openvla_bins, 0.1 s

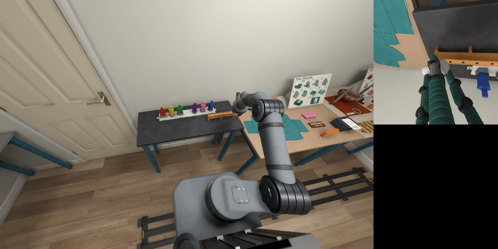R 403 -97 990, 26 15 95, -64 76 6, 36. Base. Head -9 52. Camera 882, 0 -61 -79

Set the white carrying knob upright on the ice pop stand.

118 123 126 129 126 142 52 128 128 128 128 128
